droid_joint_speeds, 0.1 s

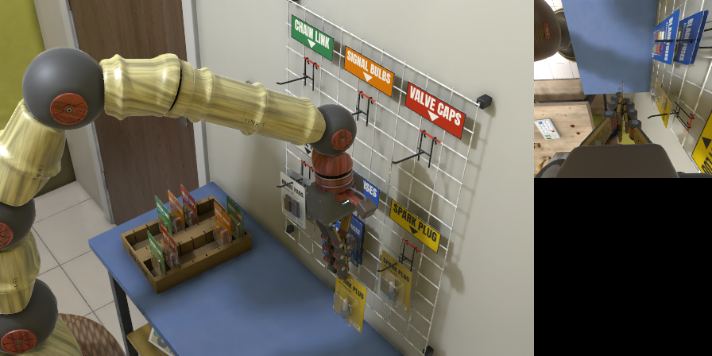R joints 5 4 22 91 -10 60 -105, 584 -95 327, 4 -16 -99, 97 25 0, 0. Torso joints 238. Base. Camera 133 -851 1249, 29 71 -64, 92 -39 -1

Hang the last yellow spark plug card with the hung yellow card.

[-0.02, 0.31, -0.08, -0.34, 0.01, 0.11, -0.01, 1.00, 0.000, 0.000, 0.000, 0.00]
